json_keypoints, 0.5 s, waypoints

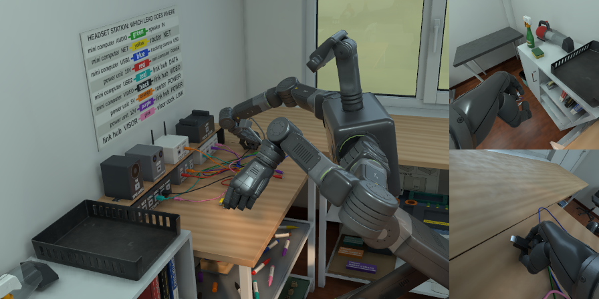R 367 -675 0, 4 -27 -96, -99 -14 0, 0, tips 18 43 105, 19 52 107, 7 45 62, -10 43 56, -22 41 51. L 400 334 268, 35 -22 -91, -53 -85 0, 7, tips 17 -31 107, 18 -62 108, 6 -43 74, -10 -40 66, -22 -39 60. Base. Camera 331 1512 907, 6 -92 -38, -100 -5 -6
{"right": {"points": [362.2, -642.0, 115.0, 376.7, -673.3, -0.3, 356.9, -676.2, -0.3], "thumb": [18.2, 42.9, 104.5], "index": [19.4, 52.1, 106.7], "middle": [6.6, 45.1, 62.5], "ring": [-10.4, 42.6, 56.0], "little": [-21.9, 41.4, 51.0]}, "left": {"points": [358.3, 359.9, 377.8, 393.1, 322.6, 268.4, 407.1, 345.2, 268.3], "thumb": [17.3, -31.4, 106.7], "index": [17.8, -62.5, 107.6], "middle": [6.0, -43.4, 73.7], "ring": [-9.8, -40.2, 66.1], "little": [-21.7, -38.7, 59.6]}, "base": [0.0, 0.0, 0.000]}

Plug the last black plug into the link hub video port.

{"right": {"points": [365.6, -640.8, 112.4, 379.6, -669.1, -3.8, 359.8, -671.9, -3.8], "thumb": [18.1, 33.1, 105.9], "index": [18.2, 61.2, 107.1], "middle": [6.6, 44.0, 69.8], "ring": [-10.4, 40.5, 64.3], "little": [-20.9, 39.3, 58.1]}, "left": {"points": [358.3, 360.2, 377.7, 393.2, 322.8, 268.4, 407.1, 345.3, 268.3], "thumb": [17.1, -31.5, 106.6], "index": [17.4, -62.7, 107.5], "middle": [5.8, -43.7, 74.1], "ring": [-10.0, -40.2, 66.5], "little": [-21.5, -38.6, 59.6]}, "base": [0.1, 0.0, 0.000]}
